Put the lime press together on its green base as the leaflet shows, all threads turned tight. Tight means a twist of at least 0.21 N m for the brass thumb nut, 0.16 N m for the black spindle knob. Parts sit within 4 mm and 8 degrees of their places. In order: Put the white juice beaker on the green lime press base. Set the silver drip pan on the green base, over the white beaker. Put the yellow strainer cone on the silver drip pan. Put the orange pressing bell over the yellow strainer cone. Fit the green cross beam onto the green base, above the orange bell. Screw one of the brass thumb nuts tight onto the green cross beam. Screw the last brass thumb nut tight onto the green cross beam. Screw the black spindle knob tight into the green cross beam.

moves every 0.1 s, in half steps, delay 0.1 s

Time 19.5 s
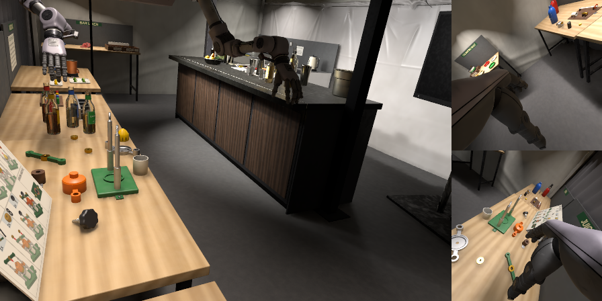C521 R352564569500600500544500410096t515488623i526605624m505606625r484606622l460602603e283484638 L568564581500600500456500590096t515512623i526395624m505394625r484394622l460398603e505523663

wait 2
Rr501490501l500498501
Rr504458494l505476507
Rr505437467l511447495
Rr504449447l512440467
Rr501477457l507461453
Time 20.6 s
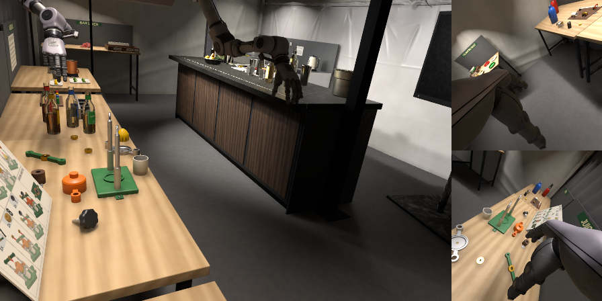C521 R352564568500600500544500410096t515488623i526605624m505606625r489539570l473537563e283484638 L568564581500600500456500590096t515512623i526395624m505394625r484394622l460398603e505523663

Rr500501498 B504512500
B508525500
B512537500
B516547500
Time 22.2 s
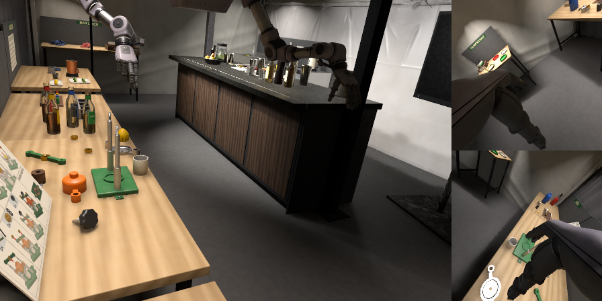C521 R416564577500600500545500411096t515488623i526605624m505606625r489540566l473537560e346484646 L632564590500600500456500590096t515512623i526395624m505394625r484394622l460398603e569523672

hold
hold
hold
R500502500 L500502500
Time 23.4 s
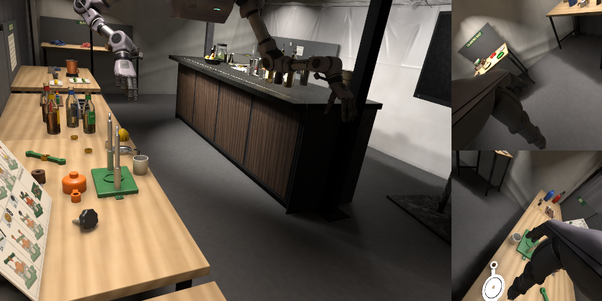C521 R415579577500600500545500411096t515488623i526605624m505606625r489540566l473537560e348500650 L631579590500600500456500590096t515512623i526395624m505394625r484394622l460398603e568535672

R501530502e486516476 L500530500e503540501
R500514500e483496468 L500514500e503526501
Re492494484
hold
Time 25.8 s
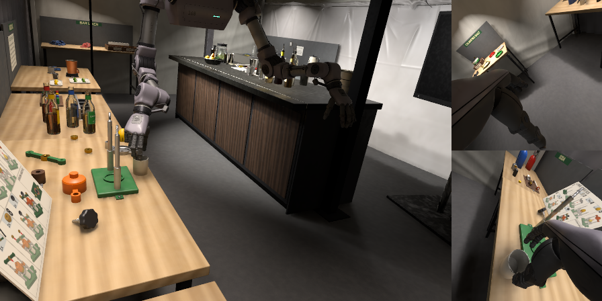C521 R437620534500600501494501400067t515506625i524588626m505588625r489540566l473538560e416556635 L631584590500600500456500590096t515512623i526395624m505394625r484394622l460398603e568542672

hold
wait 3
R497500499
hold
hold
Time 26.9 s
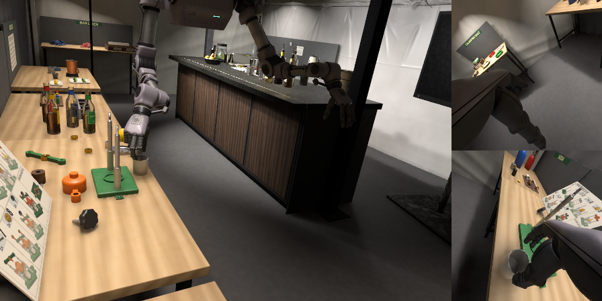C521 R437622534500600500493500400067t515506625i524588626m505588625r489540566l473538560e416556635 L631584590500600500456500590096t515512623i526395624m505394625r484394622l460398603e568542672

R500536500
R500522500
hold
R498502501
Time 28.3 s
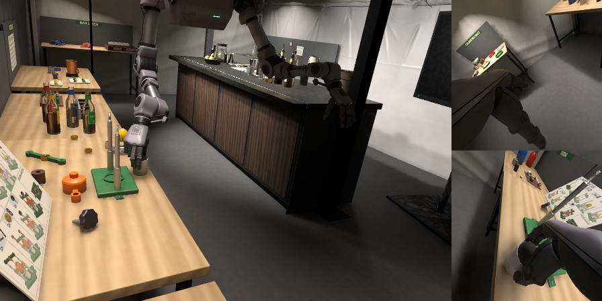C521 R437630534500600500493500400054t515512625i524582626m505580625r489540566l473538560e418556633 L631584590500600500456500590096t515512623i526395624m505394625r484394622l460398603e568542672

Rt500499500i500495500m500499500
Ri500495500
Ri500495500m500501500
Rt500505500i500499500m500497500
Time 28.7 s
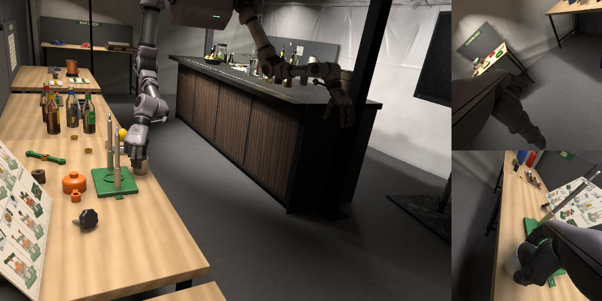C521 R437630534500600500493500400053t515510625i523578626m505578626r489540566l473538560e418556633 L631584590500600500456500590096t515512623i526395624m505394625r484394622l460398603e568542672

Rt500511499i500498499m500495499r500500498l500500498
Rt501517498i500495499m500492498r500500497
Ri500493499l500500497
Rt501515498i499491499m500491498r500500497
Rr500500497l500500498
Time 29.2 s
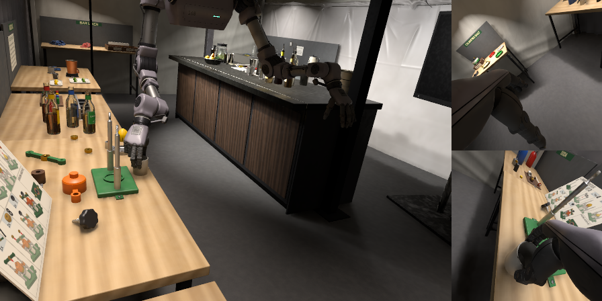C521 R437630534500600500493500400049t515513624i523578625m505577625r489540564l473538557e418556633 L631584590500600500456500590096t515512623i526395624m505394625r484394622l460398603e568542672

Rt501515498l500500498
Rr500500497l500500498
hold
R499494498i499493499r500501497l500501498
R501482497500504500500
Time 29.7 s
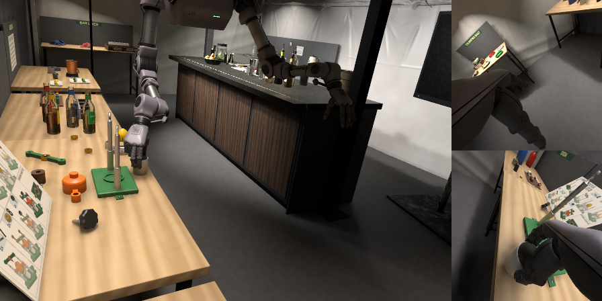C521 R437630534500600500493500400049t515513624i523577625m505577625r489540559l473538555e418556633 L631584590500600500456500590096t515512623i526395624m505394625r484394622l460398603e568542672

R503466489500512500500
R509448476500522500500r500501498l500501498
R506440459500530500500
R498442445500534500500
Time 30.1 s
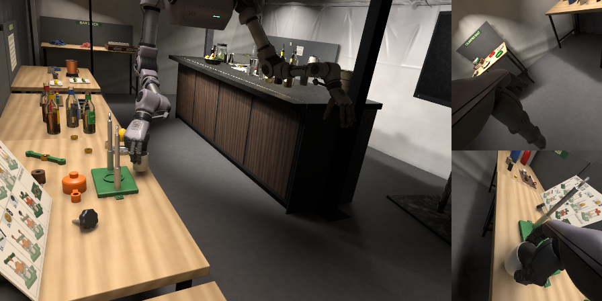C521 R437624532500600500485500401049t515513624i523577625m505577625r488541557l473539553e419556632 L631584590500600500456500590096t515512623i526395624m505394625r484394622l460398603e568542672

R486454438500534500500
R474466434501536502500
R461484439501536502500
R449500446500536500500
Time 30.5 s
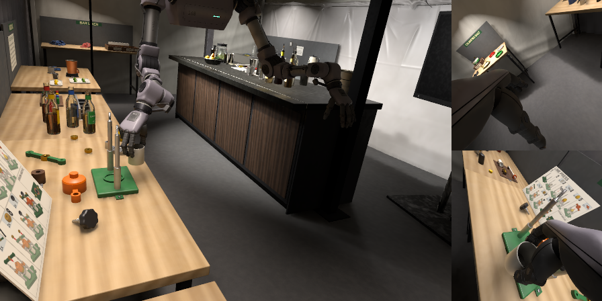C521 R436614521501600500463500407049t515513624i523577625m505577625r488542556l472539551e423554620 L631584590500600500456500590096t515512623i526395624m505394625r484394622l460398603e568542672

R440518459500534500500
R443528471499530503500
R455530483499524503500
R474526492500516500500
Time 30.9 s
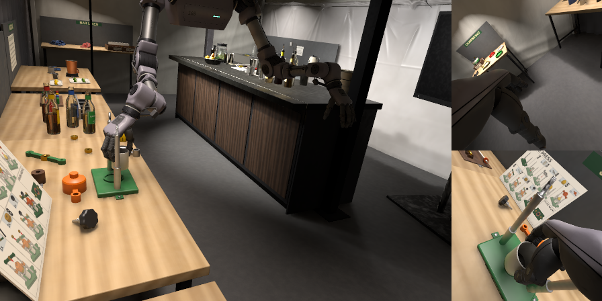C521 R423616510500600501438500421049t515513624i523577625m505577625r488542556l472539551e423550608 L631584590500600500456500590096t515512623i526395624m505394625r484394622l460398603e568542672

R488518496500508500500
R495514499500506500500t501512498i499492499m500494499r500501500l500501499
R499508498t500507499i499493499m500495499
R501506502t499495502i500501501m500501502r500498510l501498508
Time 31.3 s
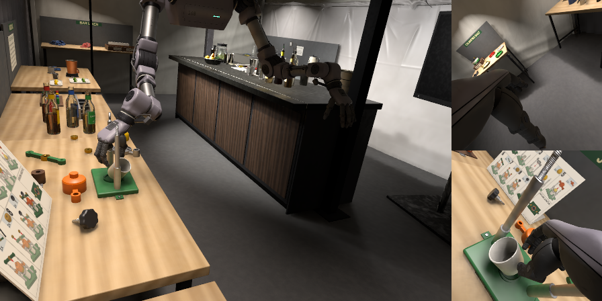C521 R419621508500600501432501427026t516528622i523570624m505568624r488542556l472540551e424548604 L631584590500600500456500590096t515512623i526395624m505394625r484394622l460398603e568542672

Rt500497502i500500501m500499502
Rt500499502i500499501m500498502
Rt500503500i500496500m500496500
Rt500505500i500496500m500495500
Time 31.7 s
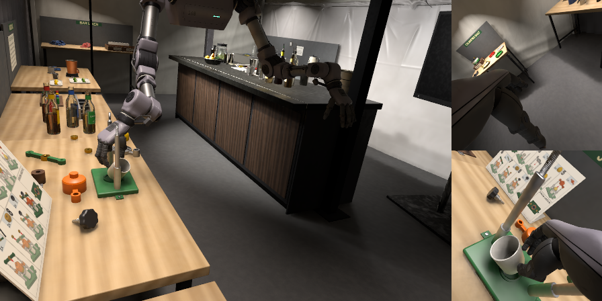C521 R419622508500600501431501427026t515526624i522567625m505566625r489540565l473537559e424548603 L631584590500600500456500590096t515512623i526395624m505394625r484394622l460398603e568542672

Rt501500500i500501500m500501500
Rt501496500i500505500m500507500
Rt501491500i501510500m500511500
Rt501487500i501511500m500512500
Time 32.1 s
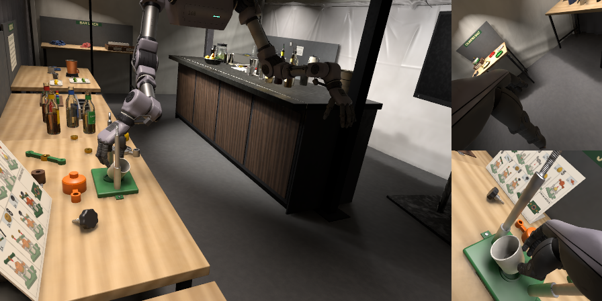C521 R419621508500600501431501427025t515526624i522567625m505565625r489540566l473537559e424548604 L631584590500600500456500590096t515512623i526395624m505394625r484394622l460398603e568542672

Rt501486500i501510500m500512500
Rt500489500i501510500m500511500
Rt500491500i501510500m500511500
hold
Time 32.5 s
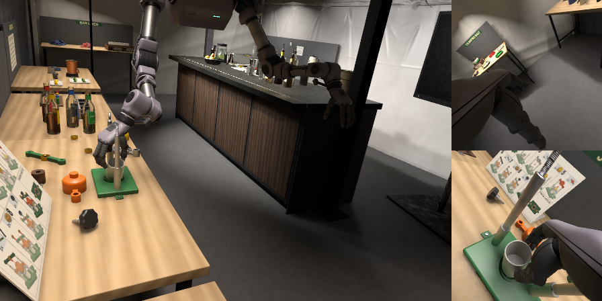C521 R419622508500600501431501427051t516513624i523579625m505579625r489540566l473537559e424548604 L631584590500600500456500590096t515512623i526395624m505394625r484394622l460398603e568542672

hold
hold
hold
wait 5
R505486501t500498500i500502500m500502500
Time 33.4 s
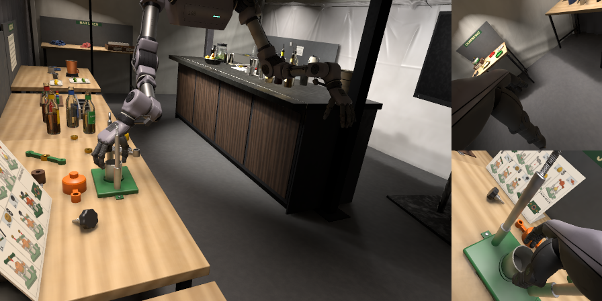C521 R419622508500600501431501427066t515506624i524587625m505587625r489540566l473537559e424548603 L631584590500600500456500590096t515512623i526395624m505394625r484394622l460398603e568542672

R514470503t500494500i501505500m500506500
R534458510t500491500i501509500m500509500
R553454522t500489500i501510500m500510500
R564462545500496500500i501508500m500508500
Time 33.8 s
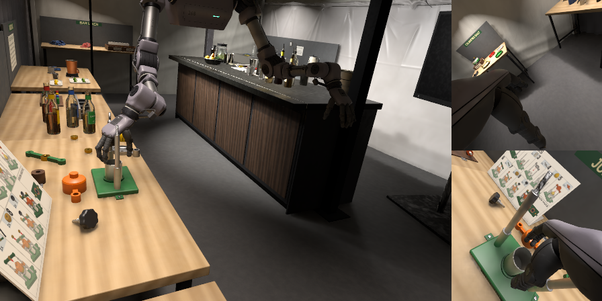C521 R424615510500600500431500427081t515499625i525595626m505595625r489540566l473537559e424549606 L631584590500600500456500590096t515512623i526395624m505394625r484394622l460398603e568542672

R559476572500492500500
R539494593502488499500i500501500
R516508605502484499500
R491518606500484500500
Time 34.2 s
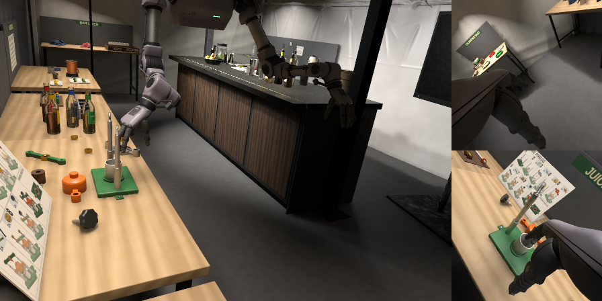C521 R435610526501600500437501423092t515493624i525600625m505601625r489540566l473537559e427554621 L631584590500600500456500590096t515512623i526395624m505394625r484394622l460398603e568542672

R474524601500484500500
R461526598500484500500
R453528593500484500500
R447528590500484500500
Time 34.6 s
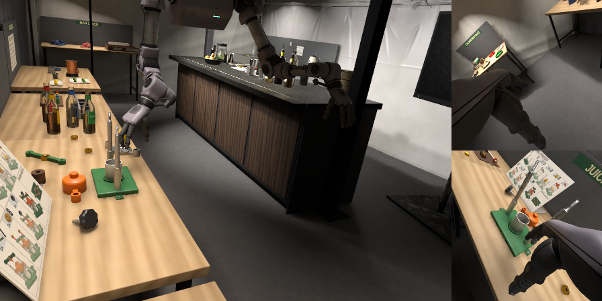C521 R430615545500600500445500416092t515493624i525600625m505601625r489540566l473537559e419556644 L631584590500600500456500590096t515512623i526395624m505394625r484394622l460398603e568542672

R442530590502484499500
R440532587502484499500
R438532584500486500500
R442530579500490500500
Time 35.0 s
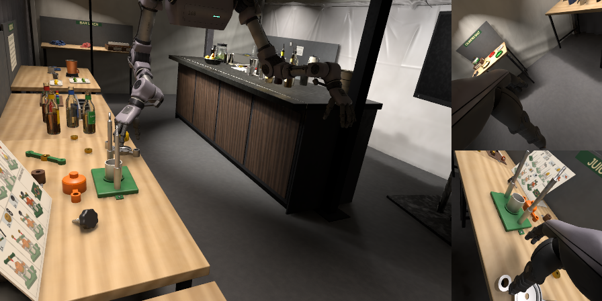C521 R416622567500600501457501410092t515493624i525600625m505601625r489540566l473537559e404552662 L631584590500600500456500590096t515512623i526395624m505394625r484394622l460398603e568542672

R448532573
R462532553
R476530533
R489518513
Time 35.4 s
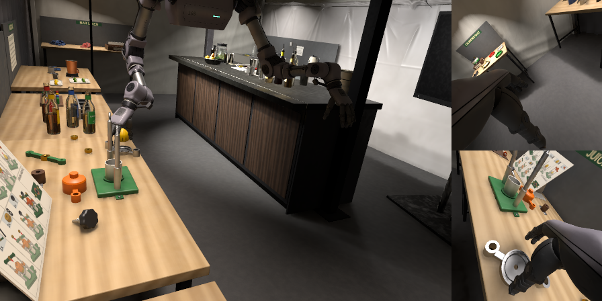C521 R407628580500600501460501409092t515493624i525600625m505601625r489540566l473537559e394545672 L631584590500600500456500590096t515512623i526395624m505394625r484394622l460398603e568542672

hold
R500502500
hold
hold
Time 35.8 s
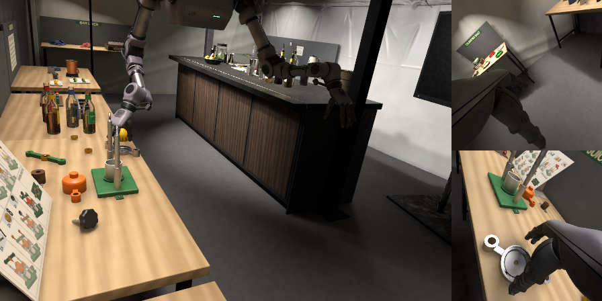C521 R406630581500600501460501409092t515493624i525600625m505601625r489540566l473537559e393544673 L631584590500600500456500590096t515512623i526395624m505394625r484394622l460398603e568542672

hold
R502518499
R502536499498498501500
R501538502
R501530502
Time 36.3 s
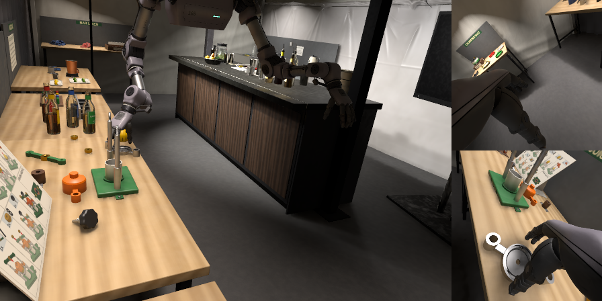C521 R406634581500600500460500408092t515493624i525600625m505601625r489540566l473537559e395545671 L631584590500600500456500590096t515512623i526395624m505394625r484394622l460398603e568542672

R500518500
hold
hold
hold
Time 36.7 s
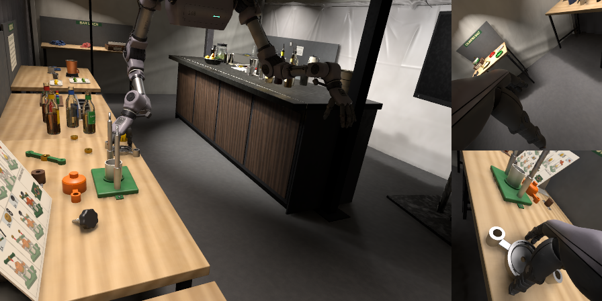C521 R406638581500600500460500408092t515493624i525600625m505601625r489540566l473537559e396547670 L631584590500600500456500590096t515512623i526395624m505394625r484394622l460398603e568542672

Rt500503500i500497500m500497500
Rt500505500i500495500m500495500
hold
Rt500504500i500496500m500495500
Rt500504500i500496500m500495500
Rt500502500i500496500m500495500
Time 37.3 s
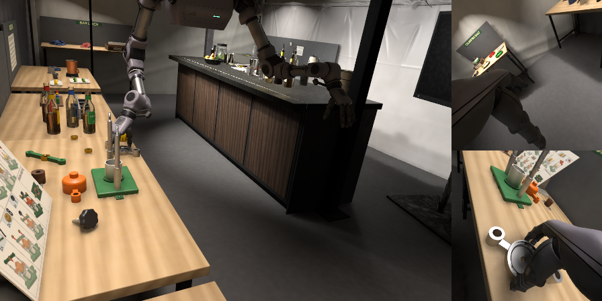C521 R406638581500600500460500408082t515498625i525595626m505596625r489540566l473537559e396546670 L631584590500600500456500590096t515512623i526395624m505394625r484394622l460398603e568542672

Rt500499500i500496500m500495500
Ri500496500m500495500
Ri500495500m500501500
Ri500495500m500502500
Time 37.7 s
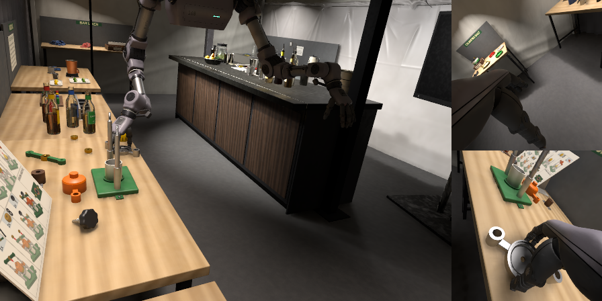C521 R406638581500600500460500408077t515498624i524590625m505590626r489540566l473537559e396546670 L631584590500600500456500590096t515512623i526395624m505394625r484394622l460398603e568542672

Rt500504501i500499500m500498500
Rt500515501i500494500m500491499r500500498l500500499
Rt501526500i499489500m500487498r500500497l500500497
Rt501528500i499487500m500487498
Rt501527499i499486500m500486498r500500497
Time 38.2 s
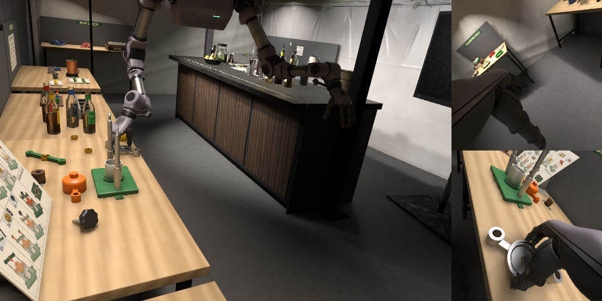C521 R406638581500600500460500408074t515500625i524588625m505589625r489540565l473537559e396546670 L631584590500600500456500590096t515512623i526395624m505394625r484394622l460398603e568542672

Rr500500497l500500498
Rl500500498
Rr500500497l500500498
Rl500501498
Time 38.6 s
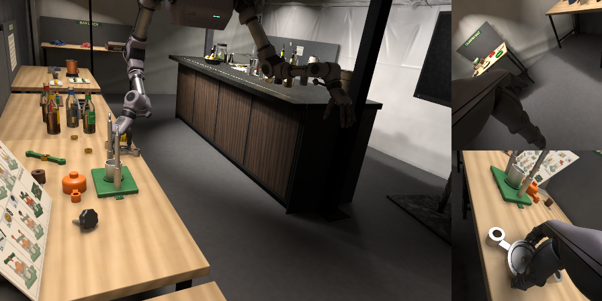C521 R406638581500600500460500408072t515501625i524588626m505588625r489540560l473537555e396546670 L631584590500600500456500590096t515512623i526395624m505394625r484394622l460398603e568542672

R499494498
R501484497r500501498l500501498
R503460486
R507434473
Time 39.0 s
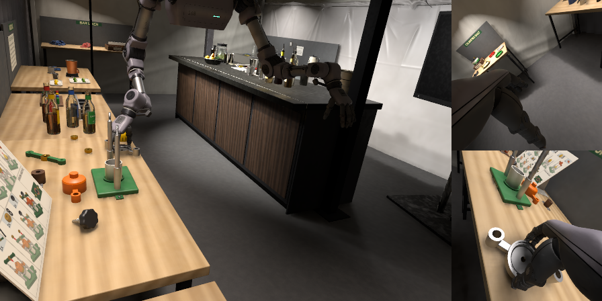C521 R406637581500600500460500408072t515501625i524588626m505588625r488540558l473538553e395546670 L631584590500600500456500590096t515512623i526395624m505394625r484394622l460398603e568542672

R509414457t502526499i499486499r500501499l500501499
R511404449
R512404446500504500500
R514404445500512500500t503527499r500501499l500501499
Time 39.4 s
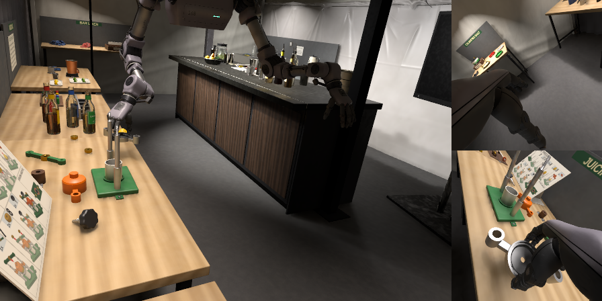C521 R408618572500600500460500408072t515501625i524587625m505588625r488542557l472539551e392545669 L631584590500600500456500590096t515512623i526395624m505394625r484394622l460398603e568542672

R513404443500520500500
R513406443500526500500
R512408442500530500500
R514406438501532502500
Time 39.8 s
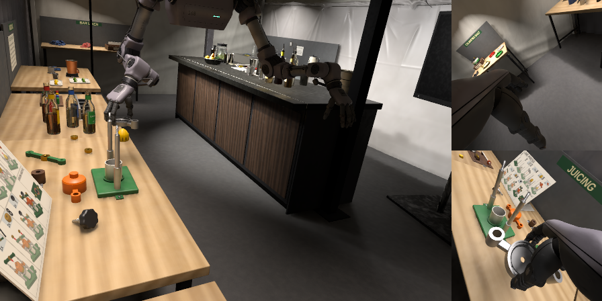C521 R411597560501600500446500416072t515501625i524587625m505588625r488543556l472540551e392548659 L631584590500600500456500590096t515512623i526395624m505394625r484394622l460398603e568542672

R513410432501532502500
R512416427500532500500
R513422420500534500500
R515436412501532502500
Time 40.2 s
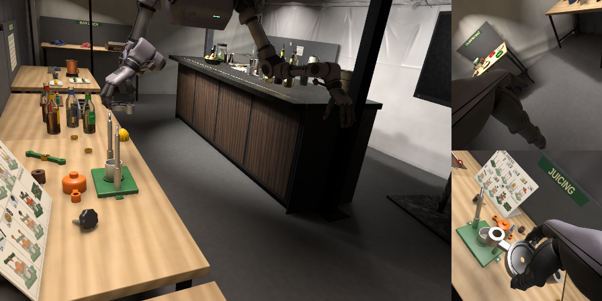C521 R413581548501600500430500429072t515501625i524588625m505588625r488543556l472540551e400553639 L631584590500600500456500590096t515512623i526395624m505394625r484394622l460398603e568542672

R518452401501532502500
R516472395500532500500
R515494396500526500500
R512510400498518501500
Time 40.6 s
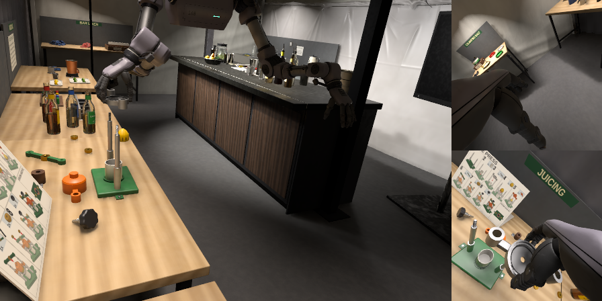C521 R417571525501600501414501450072t515501625i524588625m505588625r488543556l472540551e413551613 L631584590500600500456500590096t515512623i526395624m505394625r484394622l460398603e568542672

R510518419498510501500
R507522445
R503520470
R502516487
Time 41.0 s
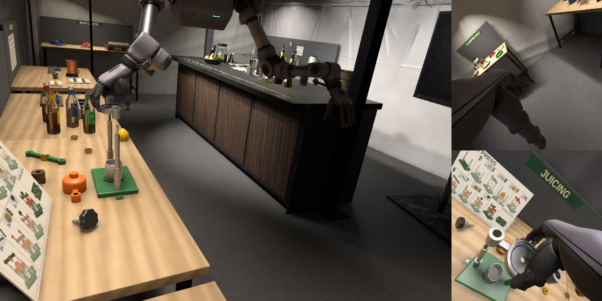C521 R419574509501600501410501456072t516501625i524588625m505588625r488543556l472540551e422545598 L631584590500600500456500590096t515512623i526395624m505394625r484394622l460398603e568542672

R501512497
hold
R500502500
Rt501527499
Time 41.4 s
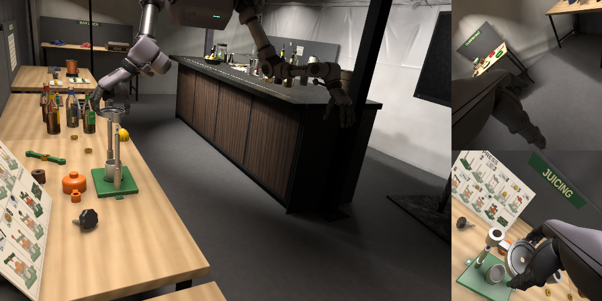C521 R419577509500600501410501456072t516501625i524588625m505588625r488543556l472540551e423545598 L631584590500600500456500590096t515512623i526395624m505394625r484394622l460398603e568542672

hold
hold
R502504499
R503510498499502503500
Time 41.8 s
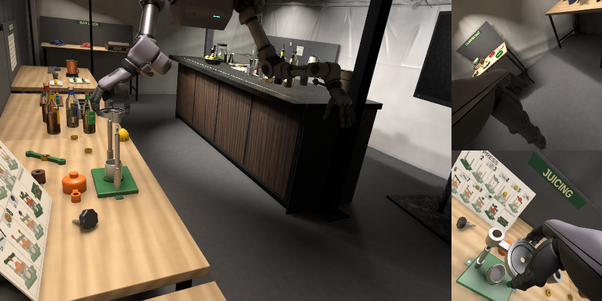C521 R419577508500600500410501455072t515501625i524588625m505588625r488543556l472540551e423545598 L631584590500600500456500590096t515512623i526395624m505394625r484394622l460398603e568542672

R502518499
R500526500
R498530501
R500530500
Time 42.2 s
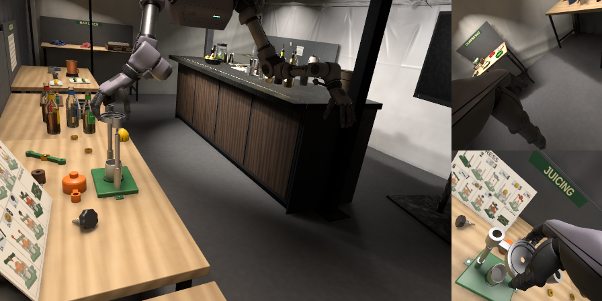C521 R419581508499600500410499456072t515501625i524587625m505588625r488543556l472540551e424545598 L631584590500600500456500590096t515512623i526395624m505394625r484394622l460398603e568542672

R502524499
R502518499
R500512500
R500510500
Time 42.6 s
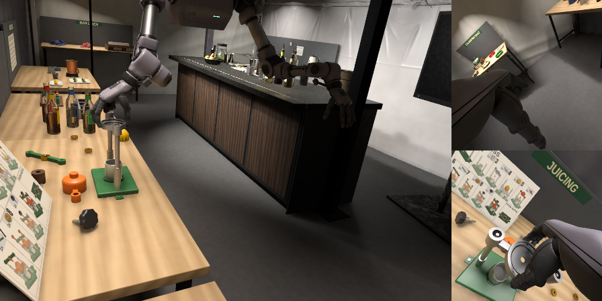C521 R420586508499600500410499456072t515501625i524587625m505588625r488543556l472540551e425546599 L631584590500600500456500590096t515512623i526395624m505394625r484394622l460398603e568542672

R500516500
R500524500
R500538500
R499550498
